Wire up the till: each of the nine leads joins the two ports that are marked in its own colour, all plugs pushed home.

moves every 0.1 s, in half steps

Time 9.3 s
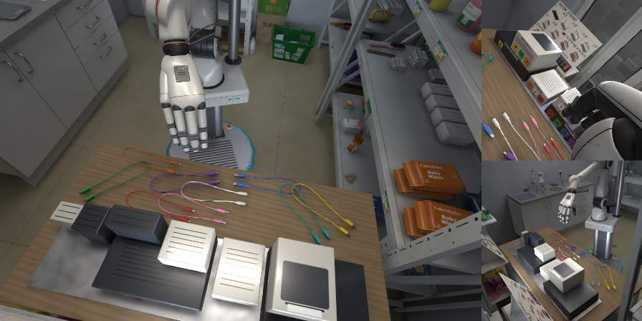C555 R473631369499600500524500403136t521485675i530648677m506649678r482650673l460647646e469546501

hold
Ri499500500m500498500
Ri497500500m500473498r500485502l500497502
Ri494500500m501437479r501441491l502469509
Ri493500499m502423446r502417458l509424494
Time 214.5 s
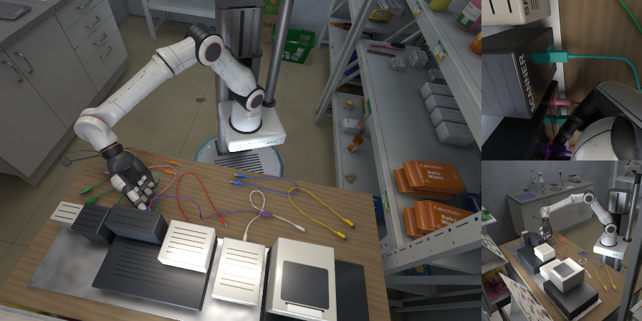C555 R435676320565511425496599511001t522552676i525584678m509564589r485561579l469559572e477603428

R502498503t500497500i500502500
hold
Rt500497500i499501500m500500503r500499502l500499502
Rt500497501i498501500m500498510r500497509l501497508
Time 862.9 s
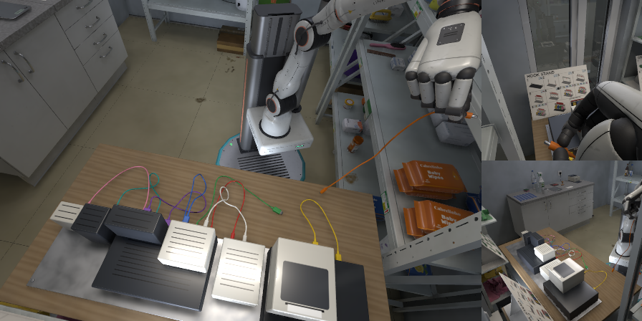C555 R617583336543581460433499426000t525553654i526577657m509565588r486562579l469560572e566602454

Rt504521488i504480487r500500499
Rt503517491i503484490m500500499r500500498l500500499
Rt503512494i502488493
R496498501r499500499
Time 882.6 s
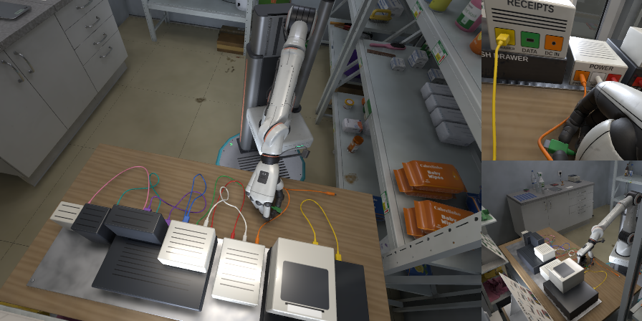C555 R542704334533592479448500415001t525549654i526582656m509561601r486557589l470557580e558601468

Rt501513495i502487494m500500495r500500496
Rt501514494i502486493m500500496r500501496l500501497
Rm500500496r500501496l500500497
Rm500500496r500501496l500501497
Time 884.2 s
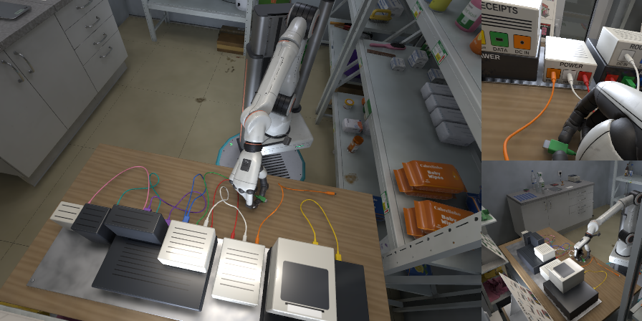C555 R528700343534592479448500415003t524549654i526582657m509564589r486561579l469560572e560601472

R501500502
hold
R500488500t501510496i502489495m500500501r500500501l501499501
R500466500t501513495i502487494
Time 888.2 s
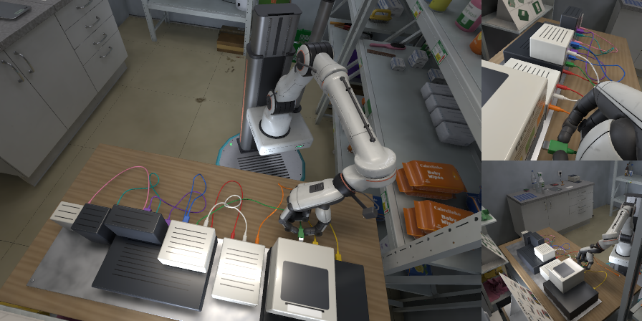C555 R554677305500592460404510524002t524550654i527582657m509564588r485562579l468560571e566610428

R492500474497502492500t503516492i502483490
R494500480498502494500t503519491i503480489
R497500488499502496500t504522489i505478487
R499500496
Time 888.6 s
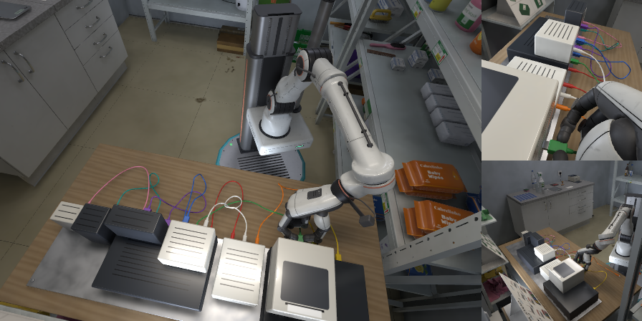C555 R553678300504592460405515526002t524550654i527582657m509564588r485562579l468560571e566612424

Rt503517492i501483490m500501499r500501499l500500499
R498496501497500499500t503513494i503487492
Ri502487493r500500499l501500500
Rm500500501r500499500
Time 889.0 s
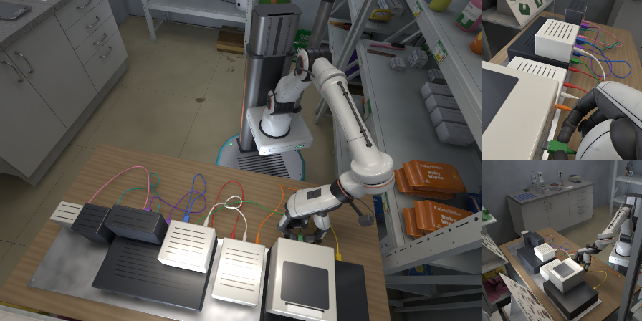C555 R553678300504591459405516526002t524549654i527582657m509565587r486562578l468560571e565612424

hold
hold
hold
R501498502507504500500
R501498502513506498500
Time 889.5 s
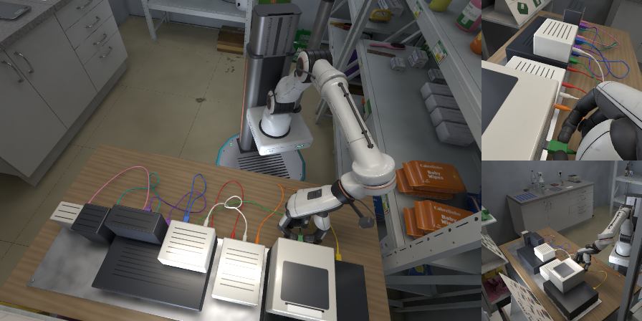C555 R553678300503593462405515528002t524549654i527582657m509565588r486561578l468560571e566613423

R502500499511506498500t503514494i501486492r500500501l501500501
Rt503517492i502483490
R500498500t503516493i502484491
R499498498t502513495i502487493r499500499
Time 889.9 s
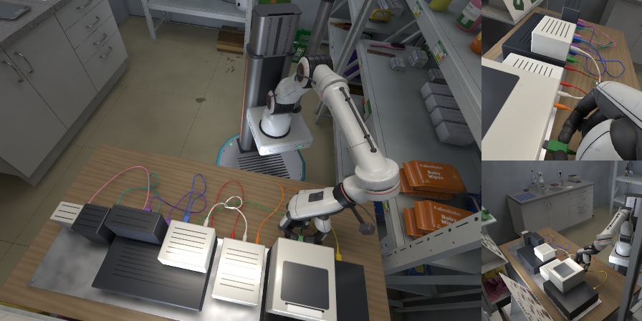C555 R553678300503594465406515530003t525549654i526582657m509565588r486562579l469560572e566615419

hold
R497498499
hold
hold
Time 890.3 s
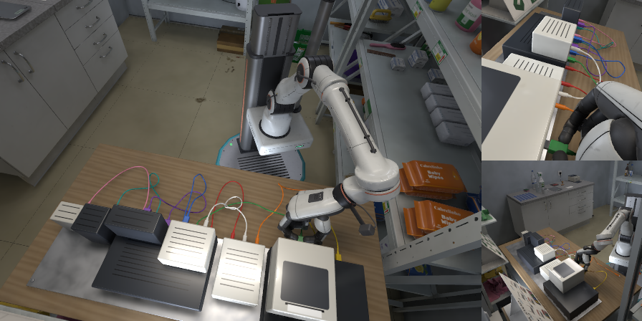C555 R553678299503594465406515530003t524549655i526582657m509565588r485561579l469560572e566616419

R502498499499500503500t503517492i503483491
R502498499500500507500t504520490i504481489
R502498499t504522489i505479487
R501500497t504525487i505476485
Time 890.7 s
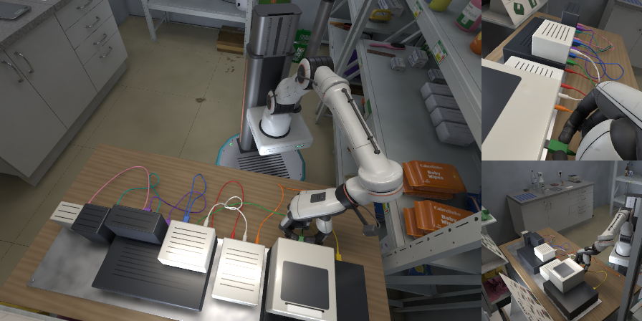C555 R553678299500594465405512530003t525549655i525582657m509565588r485561579l469560572e567616418

Rt504527485i506474483
hold
hold
R497500499503494508500
R496500498503488512500
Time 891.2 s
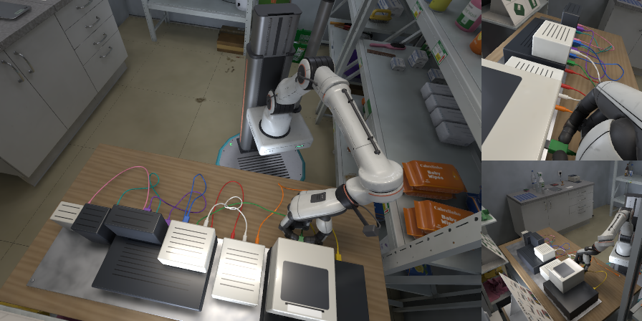C555 R553678299499594466405510529002t524549655i526582657m509565588r485561579l469560572e567616418

R498500497502490511500
R498500497
hold
hold
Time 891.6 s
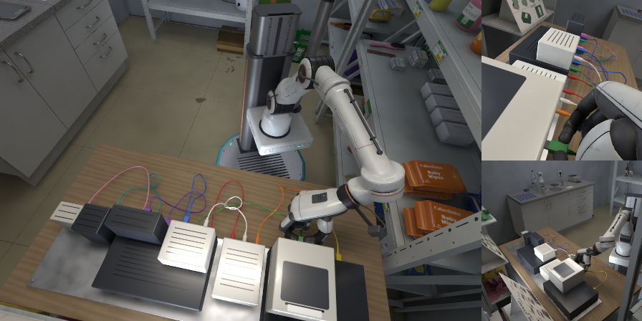C555 R553677299497594467403506525002t524549654i526582657m509565588r485561579l469560572e568616418

R498504497494500502500
R498504497488500503500
hold
R499504496497500502500
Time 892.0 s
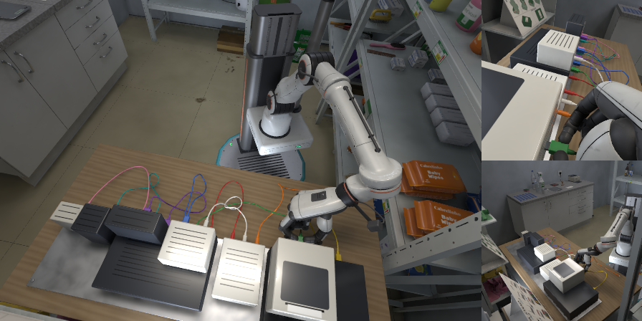C555 R552677299496592461403506525002t524550654i525582657m509565588r485561579l469560572e567614421

R498504494
R499504491500500500500
hold
hold
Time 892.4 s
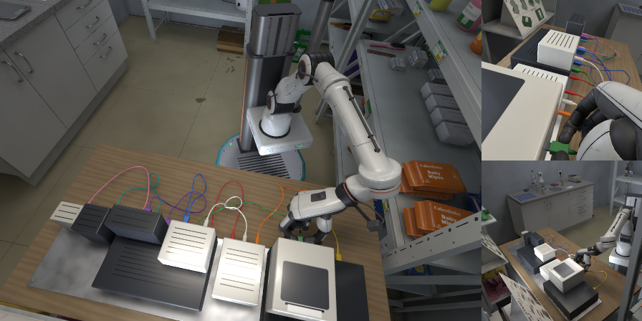C555 R552677298496592461403506525002t522550654i525582657m509565588r485561579l469560572e567614421

hold
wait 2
R501506494497504502500
R501508494494506502500
R502508492496504501500
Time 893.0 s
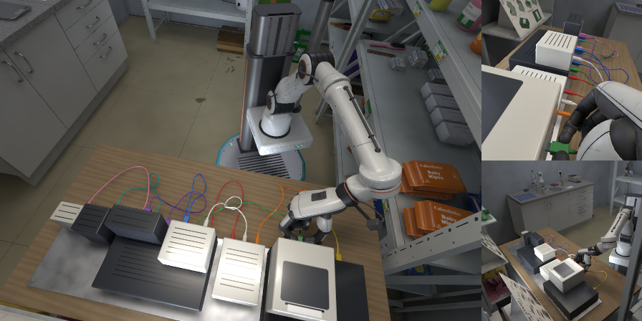C555 R552677298495591458404507527002t522550654i525582657m509565588r485561579l469560572e567614422

R499508488
hold
hold
Rt508526487
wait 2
